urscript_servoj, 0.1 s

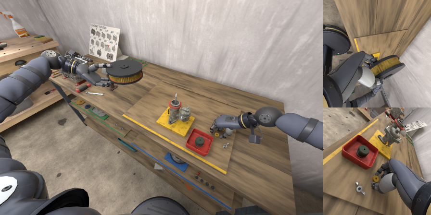R joints 85 57 -102 106 101 -41 -30, 494 -173 27, 0 0 -100, 34 94 0, 12, tips 15 27 125, 15 66 125, 7 43 74, -10 41 66, -21 39 60. L joints 61 73 -52 77 138 -77 107, 565 366 256, 33 -93 16, -6 15 99, 42, tips 15 -19 124, 21 -76 125, 4 -76 125, -13 -75 122, -28 -72 110. Torso joints 647. Base. Camera 129 20 540, 67 17 -72, 24 -97 0
servoj([1.4828, 0.9992, -1.7875, 1.8478, 1.7627, -0.7134, -0.5286]) # right
rq_move(222) # right
set_thumb([0.015, 0.027, 0.125]) # right
set_index([0.015, 0.066, 0.125]) # right
set_middle([0.007, 0.043, 0.074]) # right
set_ring([-0.010, 0.041, 0.066]) # right
set_little([-0.021, 0.039, 0.060]) # right
servoj([1.0700, 1.2794, -0.8991, 1.3384, 2.4155, -1.3432, 1.8674]) # left
rq_move(144) # left
set_thumb([0.015, -0.019, 0.124]) # left
set_index([0.021, -0.076, 0.125]) # left
set_middle([0.004, -0.076, 0.125]) # left
set_ring([-0.013, -0.075, 0.122]) # left
set_little([-0.028, -0.072, 0.110]) # left
set_torso([0.647])
set_base([0.000, 0.000, 0.0000])

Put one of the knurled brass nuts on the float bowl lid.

servoj([1.4828, 1.0006, -1.7878, 1.8493, 1.7622, -0.7128, -0.5286]) # right
rq_move(240) # right
set_thumb([0.015, 0.032, 0.125]) # right
set_index([0.015, 0.061, 0.125]) # right
set_middle([0.006, 0.043, 0.074]) # right
set_ring([-0.010, 0.040, 0.065]) # right
servoj([1.0664, 1.2812, -0.8971, 1.3404, 2.4237, -1.3397, 1.8639]) # left
rq_move(183) # left
set_thumb([0.013, -0.040, 0.119]) # left
set_index([0.021, -0.065, 0.123]) # left
set_middle([0.004, -0.067, 0.122]) # left
set_ring([-0.013, -0.071, 0.121]) # left
set_little([-0.027, -0.071, 0.109]) # left
